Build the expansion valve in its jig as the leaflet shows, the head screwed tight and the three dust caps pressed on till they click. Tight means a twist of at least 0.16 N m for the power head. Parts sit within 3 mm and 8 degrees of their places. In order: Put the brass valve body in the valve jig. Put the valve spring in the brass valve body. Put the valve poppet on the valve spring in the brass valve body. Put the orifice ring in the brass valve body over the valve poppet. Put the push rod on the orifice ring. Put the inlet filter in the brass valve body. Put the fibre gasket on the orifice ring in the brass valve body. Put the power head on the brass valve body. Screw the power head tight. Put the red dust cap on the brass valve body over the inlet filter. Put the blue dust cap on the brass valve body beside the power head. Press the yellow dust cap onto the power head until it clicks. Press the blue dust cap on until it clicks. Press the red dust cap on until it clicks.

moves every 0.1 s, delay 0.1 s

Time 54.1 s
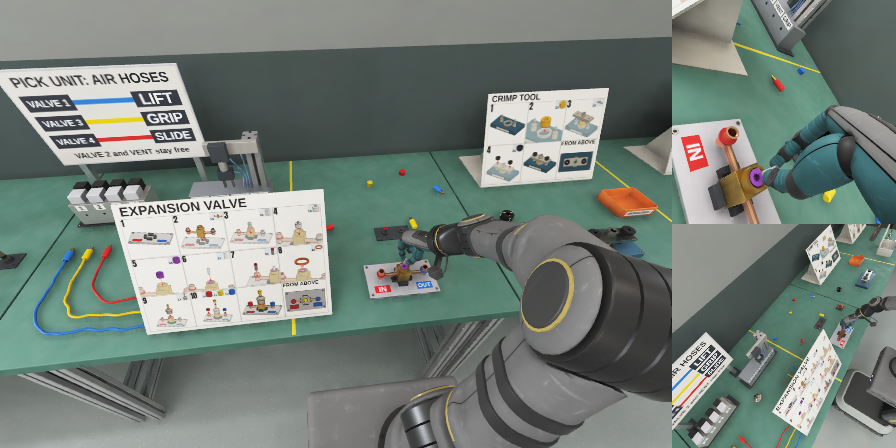C546 R545642358496600505439493579000t512530604i514546605m505537560e552549276

R501504499
R500505500
R500506500
R500507500
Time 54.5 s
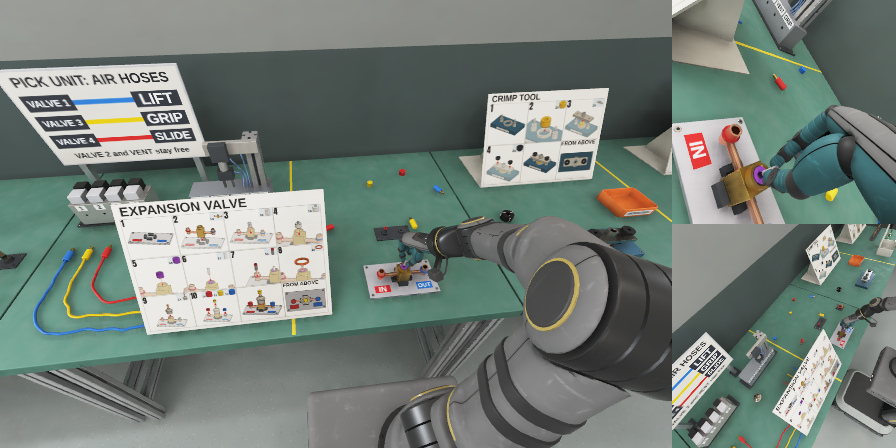C546 R545643357496600505439493579000t512530604i514546605m505537560e553549276

R500507500
hold
hold
hold
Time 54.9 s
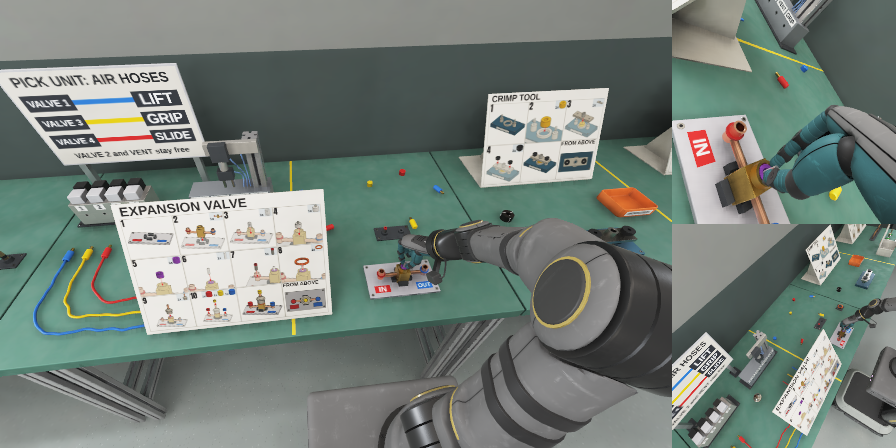C546 R545645357496600505439494579000t512530604i514546605m505537560e555550277

hold
Rt501502500i500498500
Rt500501500i500499500
Rt500499500i500501500
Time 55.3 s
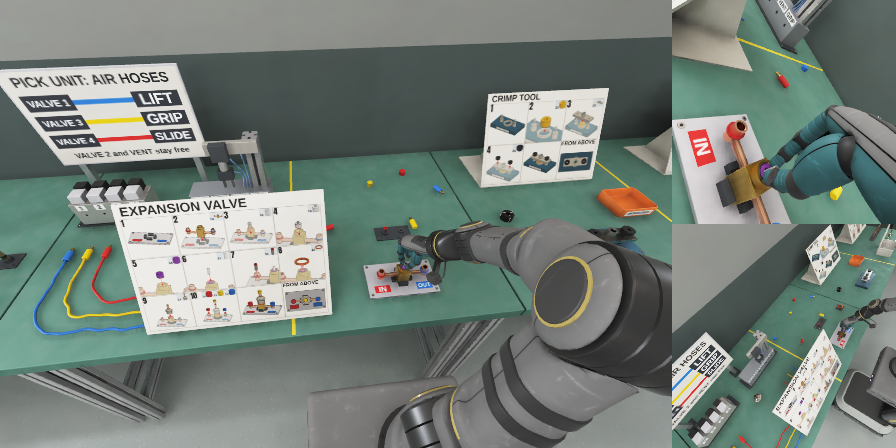C546 R545645357496600505439494579000t513530605i513546606m505537560e555550277

Rt500498500
R501500501t500498500i500502500
Rt500497500i500503500
Rt500497500i499505500m500500501
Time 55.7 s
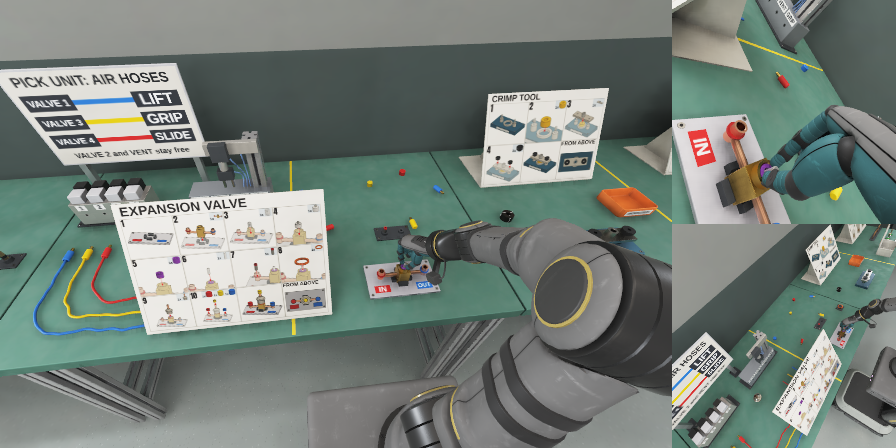C546 R545645357496600505439494579001t512528605i514548606m505537560e555550277

Rt500498500
Rm500500502
hold
R500499500
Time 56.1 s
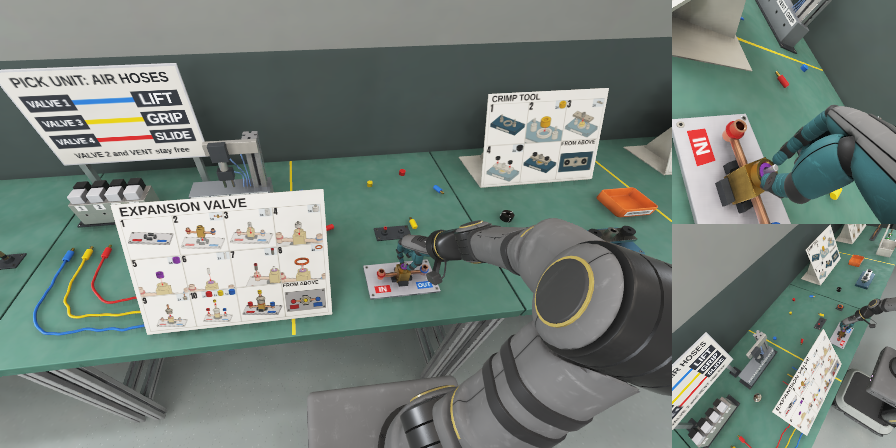C546 R545645357496600505439494579005t512526605i513552606m505537561e555550277

R500492500
R500485502t500498500i500502500
R499481511500501500500
R499481522499502500500i500502500
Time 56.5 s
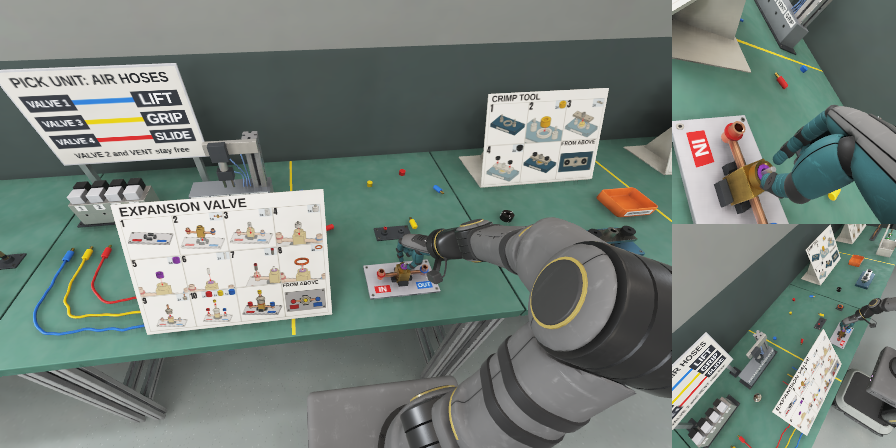C546 R545643358496600505439494579007t512525605i513553606m505537562e552549276

R497486541498505499500
R496492558498507499500
R495501570498508498500
R495510575498509498500
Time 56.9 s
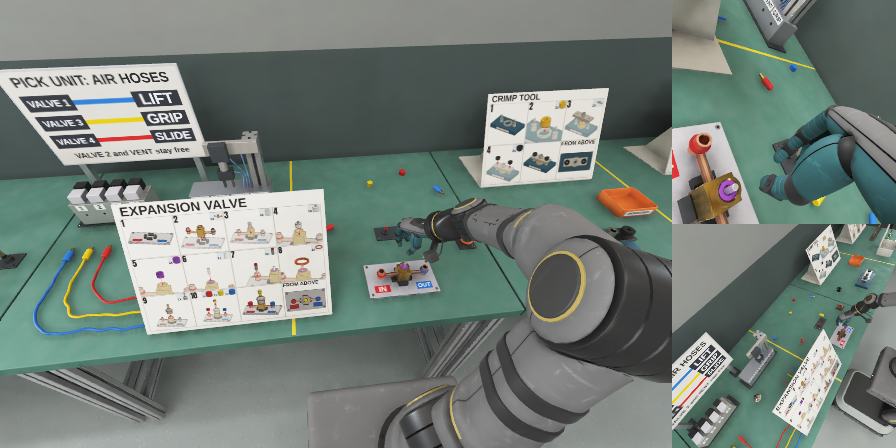C546 R544638370497600503443496582008t512524605i513554606m505537562e558553284

R494520574498509498500
R494528568498509498500
R495532553499507498500
R497532535499505498500
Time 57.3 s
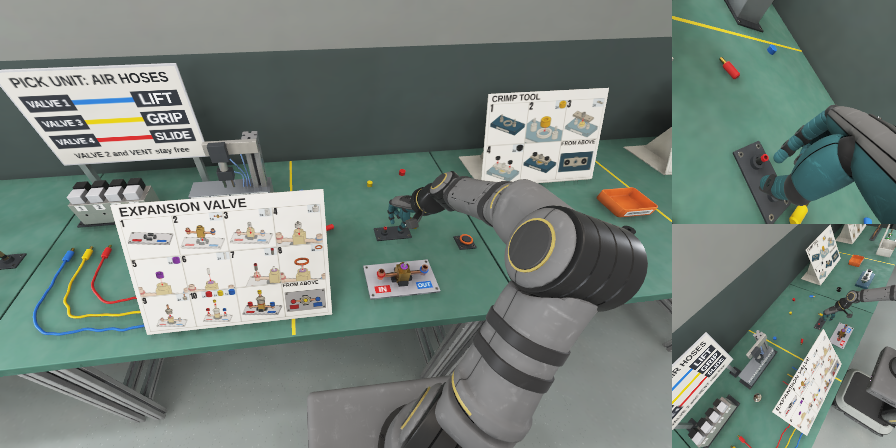C546 R543644391498600500450499587008t512524605i513554606m505537562e560563302

R499523519
hold
hold
hold
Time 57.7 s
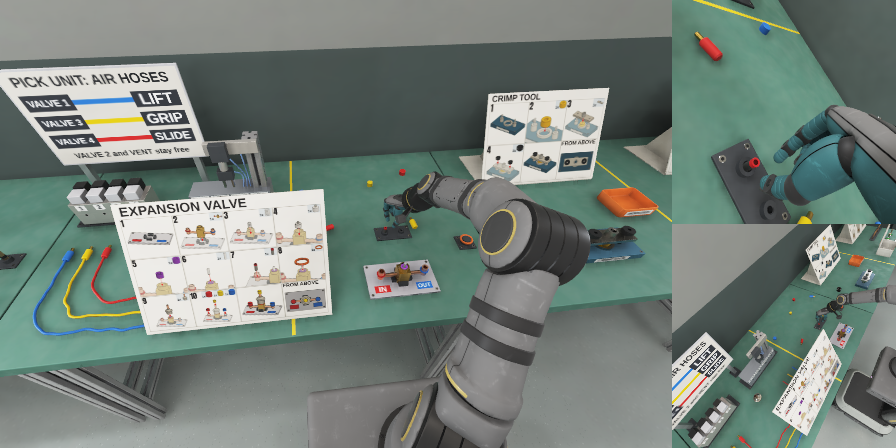C546 R542651398500600499453500588008t512524605i513554606m505537562e560567307

hold
hold
R494505499
R489510499501500500500
R488516499
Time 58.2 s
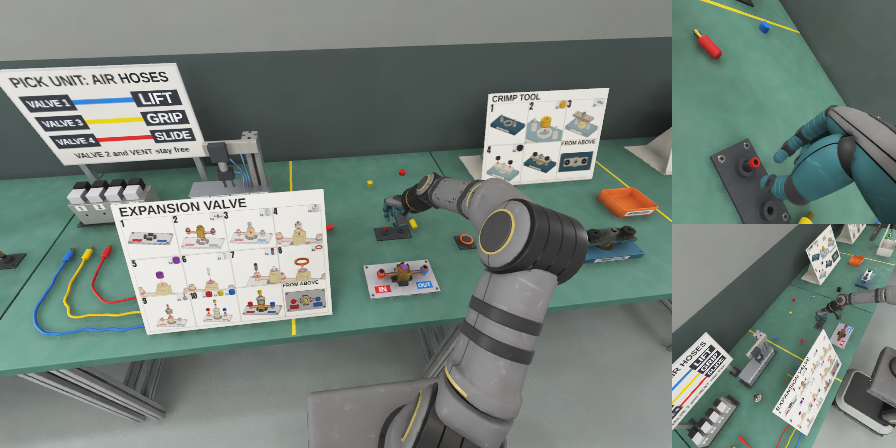C546 R541652398500600500453500588008t512524605i513554606m505537562e559567308

R492517499
R496513500
R499508500
hold
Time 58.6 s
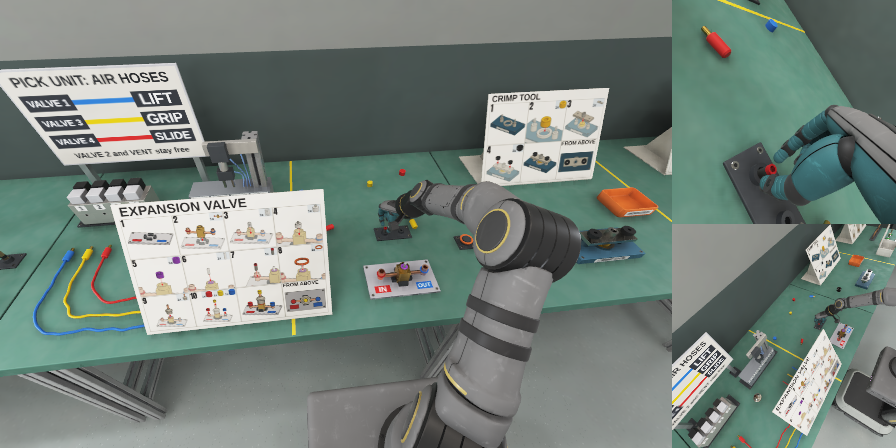C546 R539656397500600501453499588008t512524605i513554606m505537562e560568309

Rt500504500i500496500
Rt500506500i500494500
Ri501494500
Rt500505500i501493500
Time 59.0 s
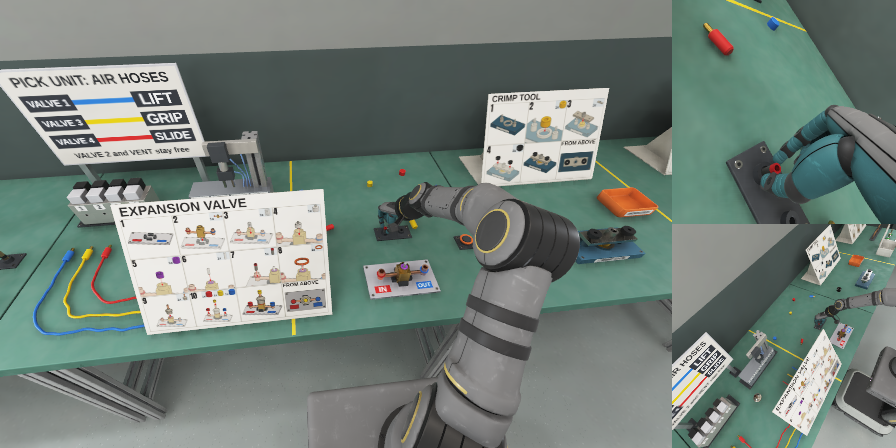C546 R539657397500600501453499588002t512528605i513550606m505537562e560569309

R500499500t500505500i501493500
Rt501503499i501496498m500500499
Rm500500498
hold
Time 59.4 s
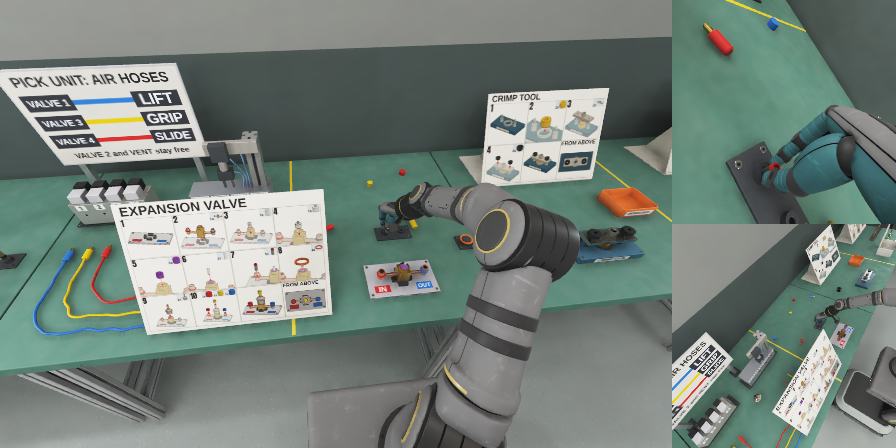C546 R539657397500600501453499588000t512529605i514547606m505537562e560568309

Rm500500498
hold
hold
R500494500
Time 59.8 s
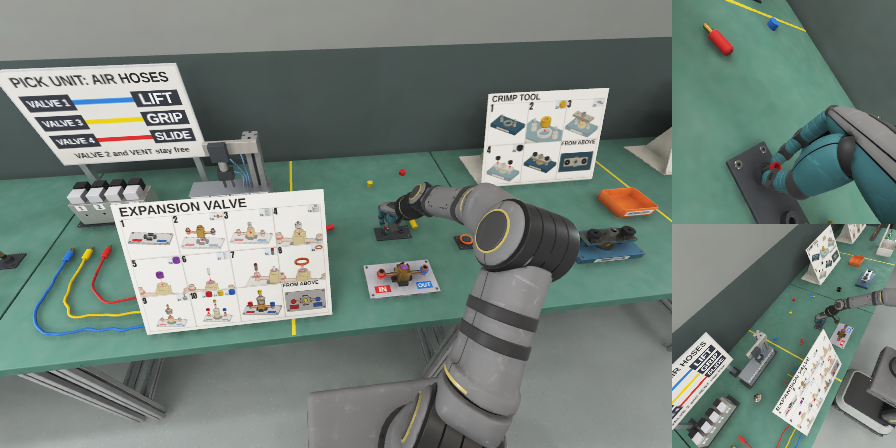C546 R539657397500600501453499588000t513529605i514548605m505537560e560568309

R500486499
R499477495500498500500
R498471487500495500500
R495468470500490500500
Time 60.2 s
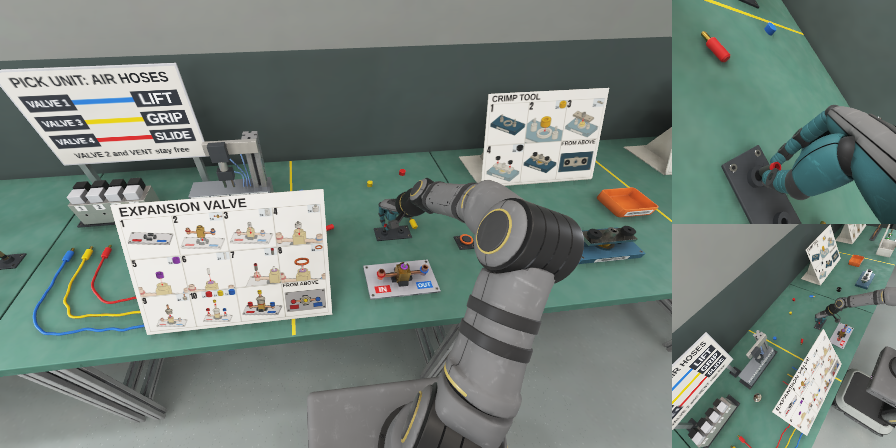C546 R538652396500600501452499588000t513529605i514548605m505537560e559566307

R492468452500487500500
R489474437499484500500
R487481428499482500500
R486490425499482500500
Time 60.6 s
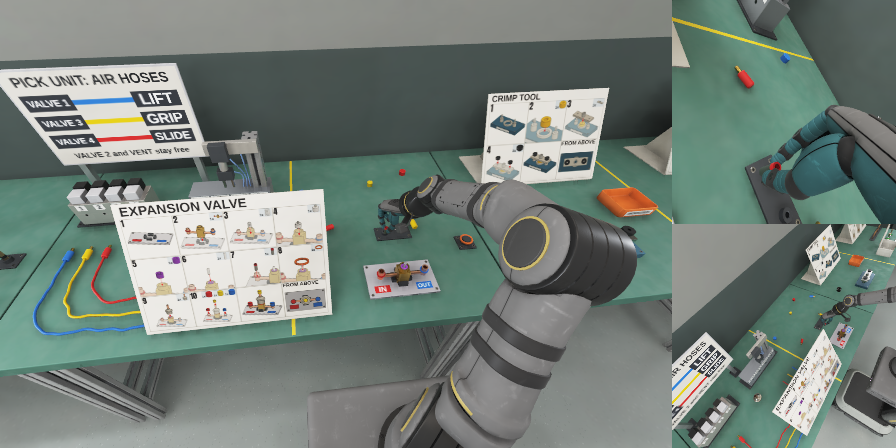C546 R536643380500600501439499580000t513529605i514548605m505537560e560557293

R486497426499482500500
R488504437499486500500
R491508451499490500500
R495508470
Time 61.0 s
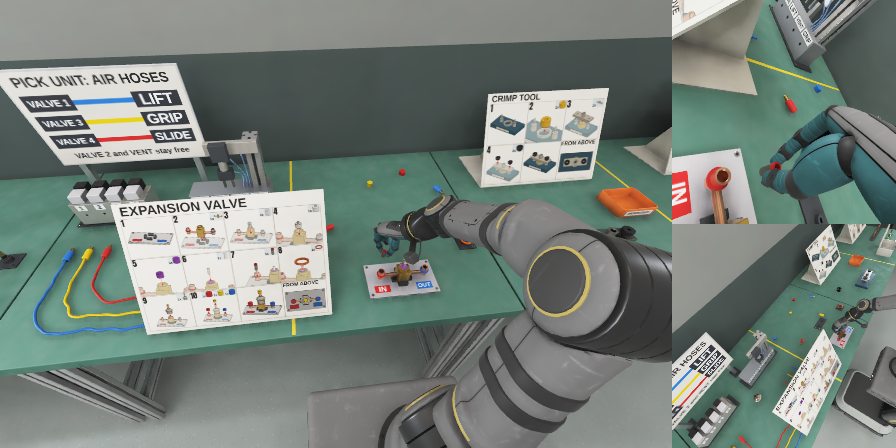C546 R532642360500600501428499569000t513529605i514548605m505537560e555551280

hold
hold
hold
R500500500
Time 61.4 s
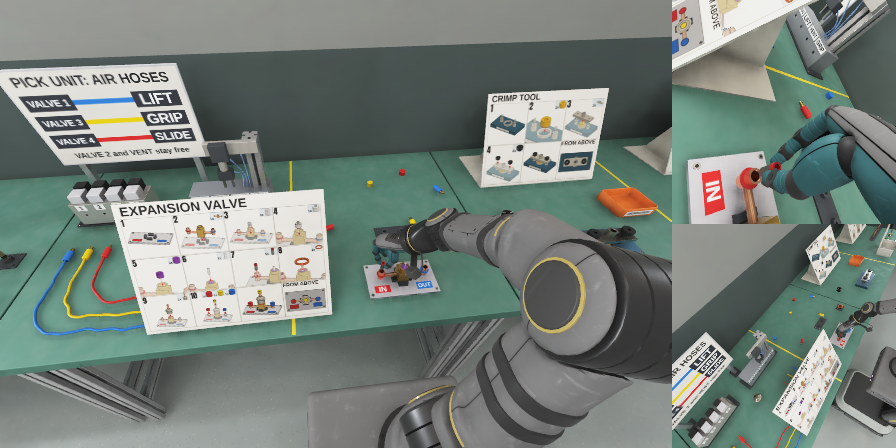C546 R531644356500600501426499567000t513529605i514548605m505537560e553550278

R500500500499500500500
hold
hold
hold
R500503501
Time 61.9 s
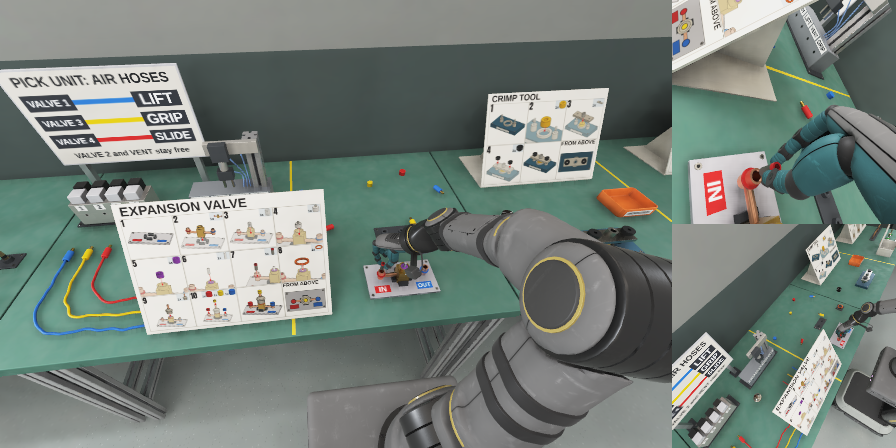C546 R531644356500600500426500567000t513529605i514548605m505537560e553550278

R500506501
R500508501
R500509501
R500509501
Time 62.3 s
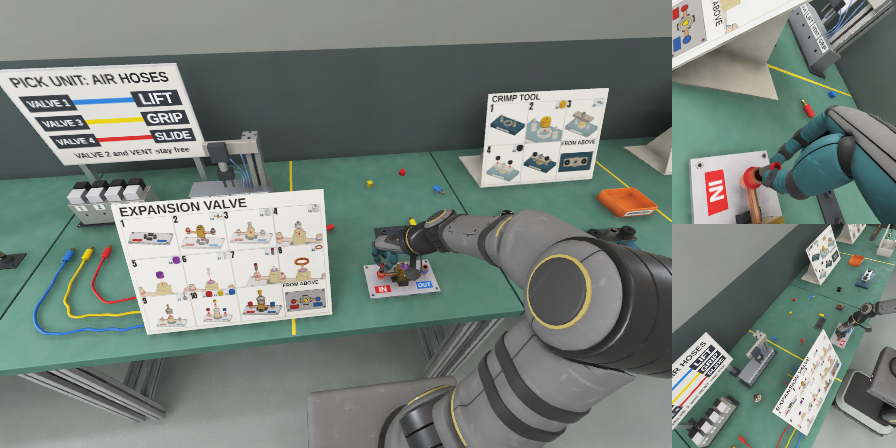C546 R531646356500600500426500567000t513529605i514548605m505537560e555551279

R500509501
R500509500
R501508500
R501506500
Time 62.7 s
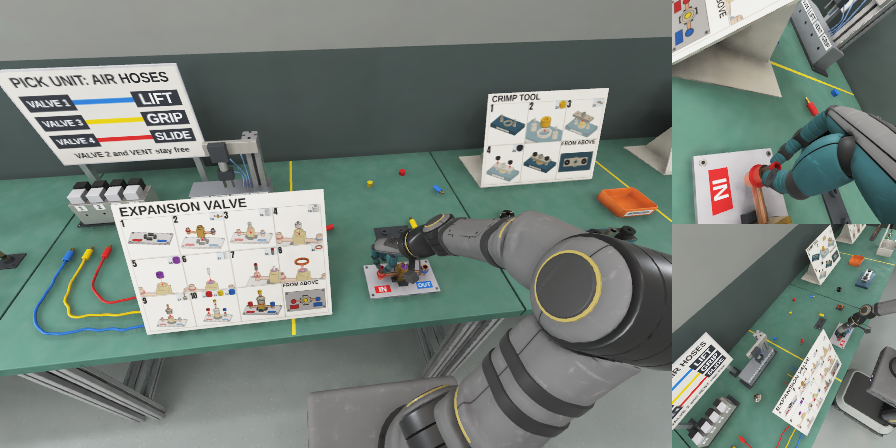C546 R531648356500600500426500567000t513529605i514548605m505537560e558552281

hold
hold
hold
R500500501
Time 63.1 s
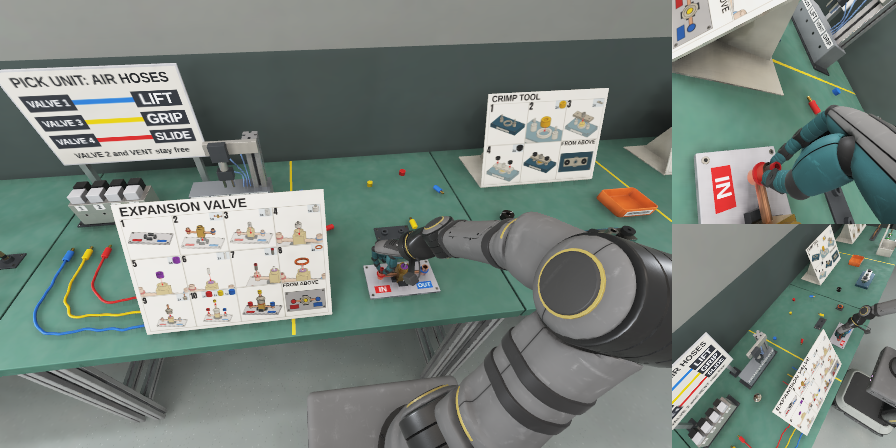C546 R531649356500600500426500567000t513529605i514548605m505537560e559552281

hold
hold
Ri500498500
Rt500501500i500499500
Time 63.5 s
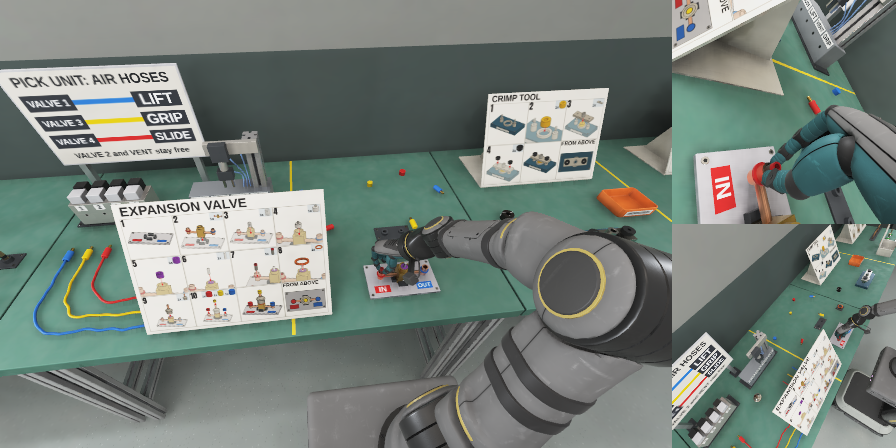C546 R531649356500600500426500567000t513529605i514548605m505537560e559552281

R500500500t500499500i500501500
Rt500498500
Rt500498500i500502500
Rt500497500i500503500
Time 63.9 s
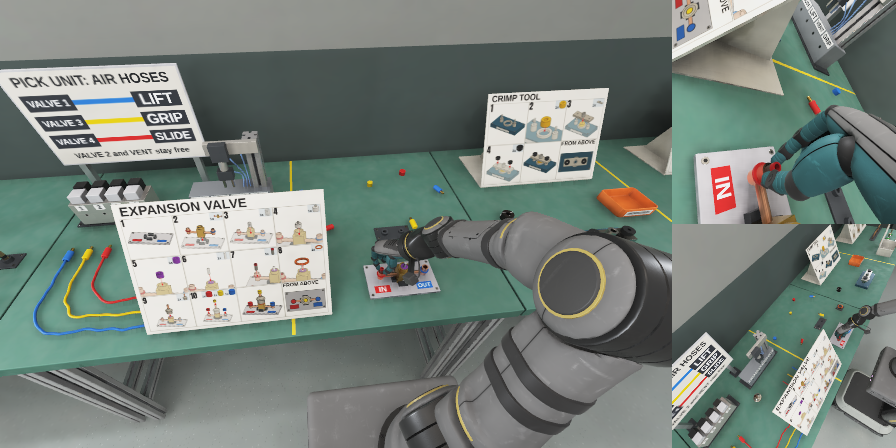C546 R531649356500600500426500567002t513528605i514549606m505537559e559552281

Rt500496500i499504500
Rt500497500i499504500m500500501
Rm500500502
hold
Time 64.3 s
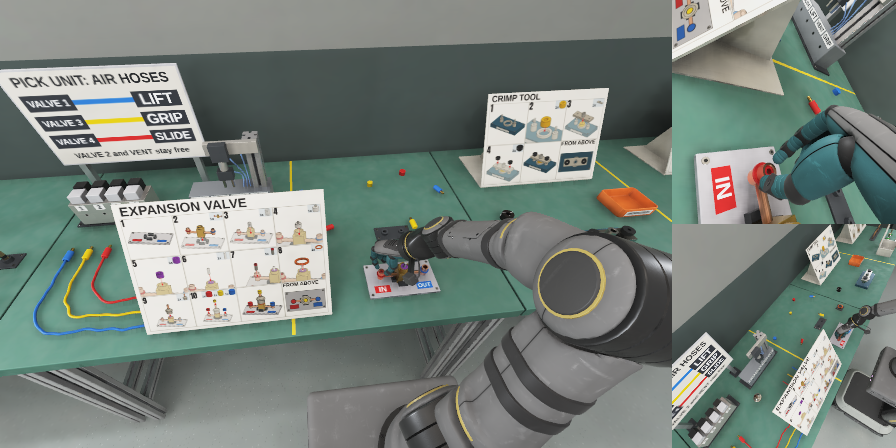C546 R531649356500600500426500567008t512524605i513554606m505537561e559552281

R500499501
R500493501m500500501
R500487501
R501483500
R500484500
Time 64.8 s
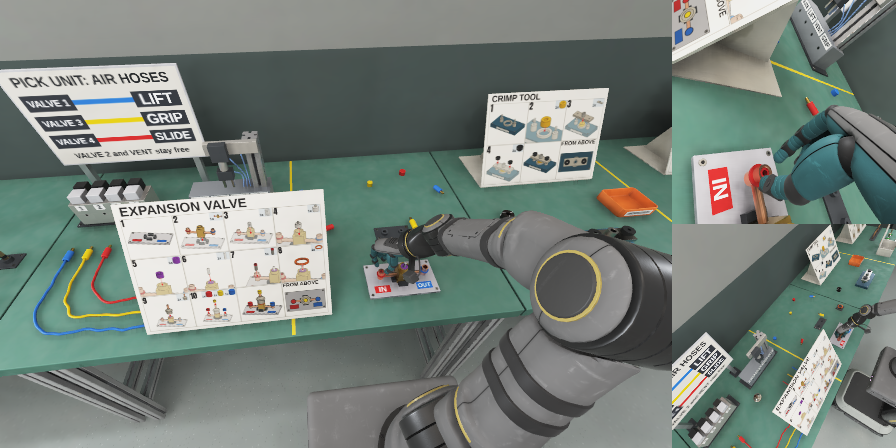C546 R531647356500600500426500567009t513524605i513554606m505537562e556551280

R501488500
hold
hold
hold
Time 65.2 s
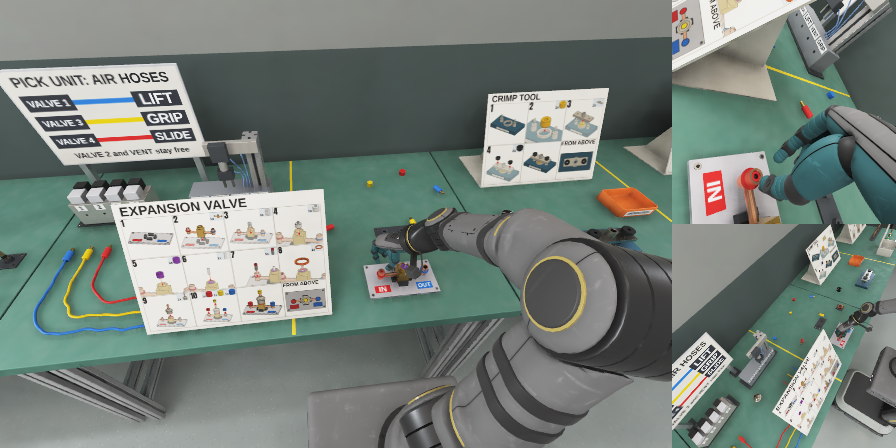C546 R531644356500600500426500567009t513524605i513554606m505537562e553550278

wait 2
Rt500497501i500505501m500500504
Rt500486502i500517502m499504520
Rt500475500i501527500m498523537
Rt500471497i504528497m498543536
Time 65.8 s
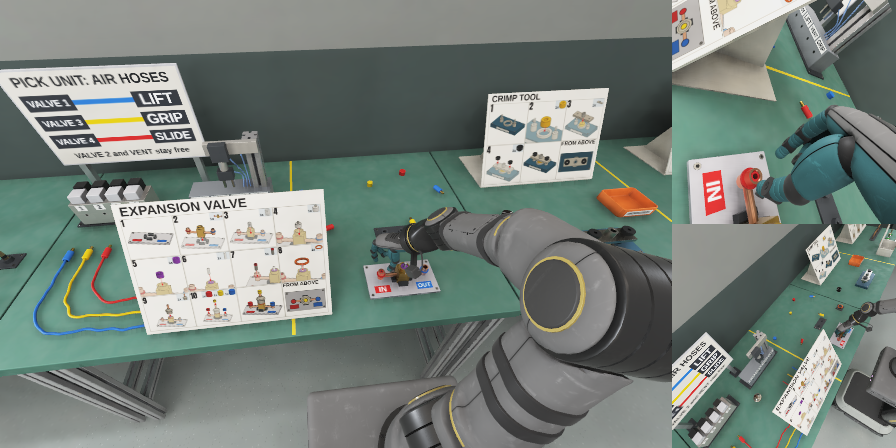C546 R531644356500600500426500567031t512512607i513570608m504541584e553550278

Rt500478497i505519497m498544522
Rm501531507
Rm501516500
hold
